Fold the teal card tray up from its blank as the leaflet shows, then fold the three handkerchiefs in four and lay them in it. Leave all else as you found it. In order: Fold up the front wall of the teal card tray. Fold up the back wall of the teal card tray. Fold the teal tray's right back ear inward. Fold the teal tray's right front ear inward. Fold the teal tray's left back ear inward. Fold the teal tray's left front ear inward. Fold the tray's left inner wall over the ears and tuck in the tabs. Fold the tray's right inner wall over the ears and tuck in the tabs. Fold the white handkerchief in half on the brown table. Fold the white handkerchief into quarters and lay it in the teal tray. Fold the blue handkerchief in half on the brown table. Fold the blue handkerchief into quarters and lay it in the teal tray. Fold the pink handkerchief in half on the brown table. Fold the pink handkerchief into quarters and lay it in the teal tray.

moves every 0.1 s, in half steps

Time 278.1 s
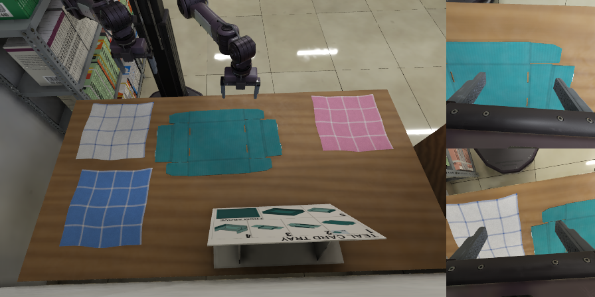C562 R419666420500600500600500495110e360638484 L512684403500600500600500495110e468639482

R498498502 L498498502
hold
Re493498487
Re486498479
Re486498479
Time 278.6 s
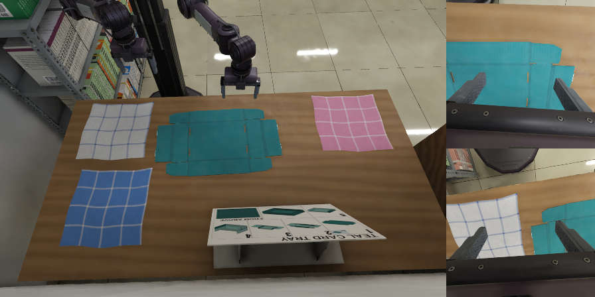C562 R419666420500600500600500495110e358637482 L512684403500600500600500495110e468639482

Re490496481
hold
hold
hold
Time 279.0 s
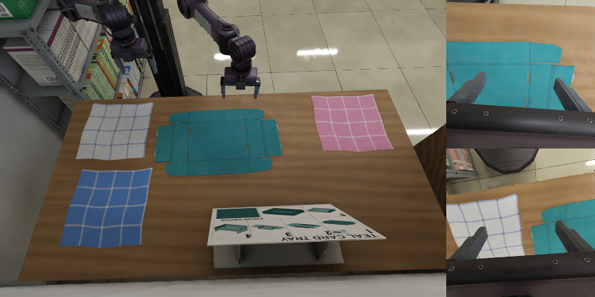C562 R419666420500600500600500495110e356637480 L512684403500600500600500495110e468639482

B500502500
B500508501
B501516503
B501525504
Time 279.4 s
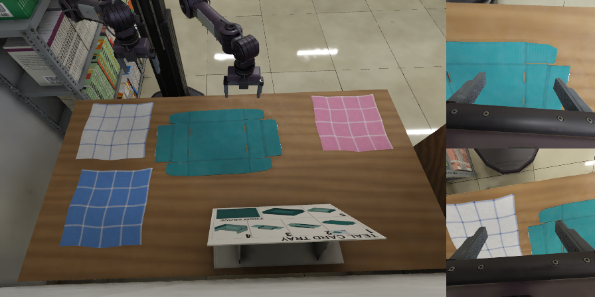C562 R423666420501600500600499496110e360637479 L517684403500600500600500496110e471639482

B501532505
R506500501 B501539506
B501545507
B502549508
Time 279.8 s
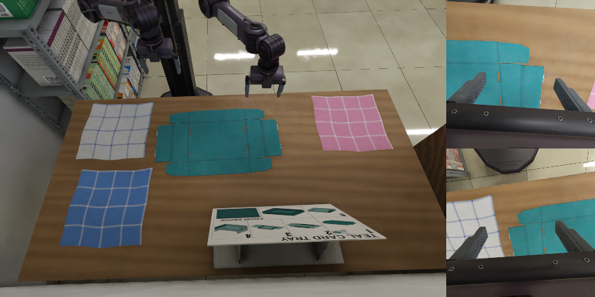C562 R444666419500600500600500498110e377637477 L538684404500600500600500498110e488639482

B502552508
B502554508
B501556508
B501555509
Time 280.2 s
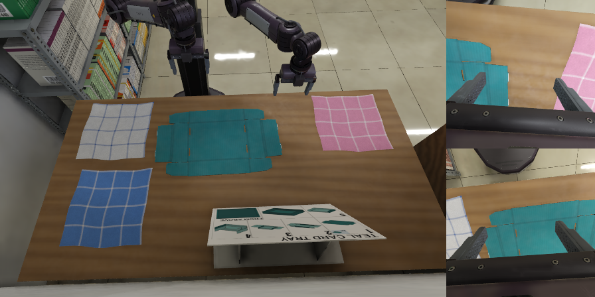C562 R471666418500600500600500500110e402637475 L565684406500600500600500500110e513639482

B501553509
B502550508
B502546507
B501540506
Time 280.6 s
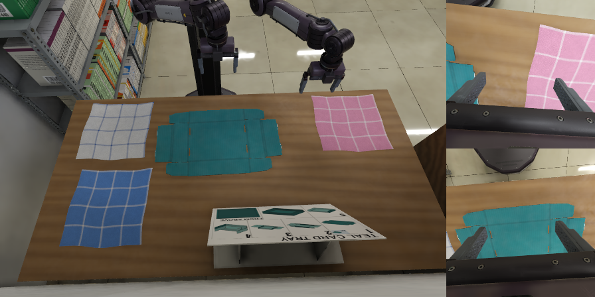C562 R495666418500600500600500503110e426637473 L590684408500600500600500503110e536639483

B501534505
B501527504
B501519503
B500511502
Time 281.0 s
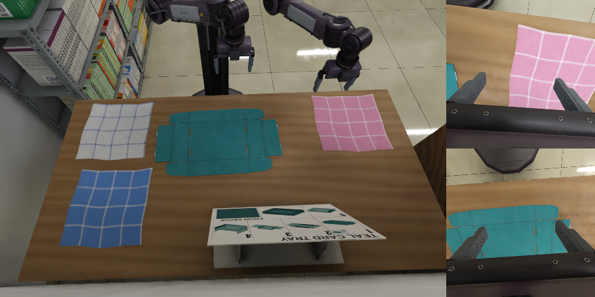C562 R507666419500600500600500504110e438637473 L602684409500600500600500504110e549639484

hold
hold
hold
hold
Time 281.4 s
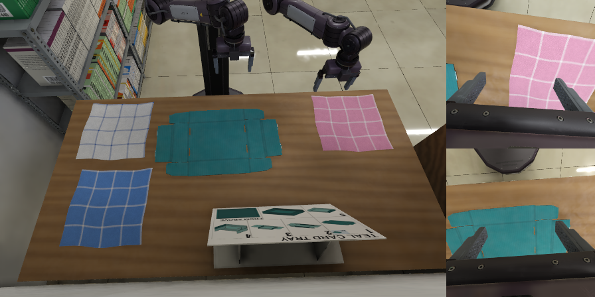C562 R506666419500600500600500504110e439637473 L601684409500600500600500504110e550639484

hold
L502500502
B506500500
B517500500
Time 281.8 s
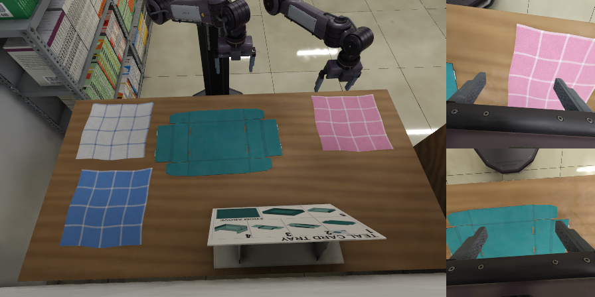C562 R507666418500600500600500504110e440637472 L602684408500600500600500504110e550639483

B528500500
B536500500
B537500500
B531500500
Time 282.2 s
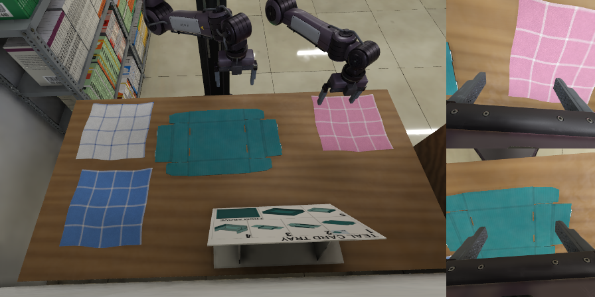C562 R508666400500600501600500504110e440637457 L602685391500600500600500504110e551639469

B519500500
hold
hold
hold
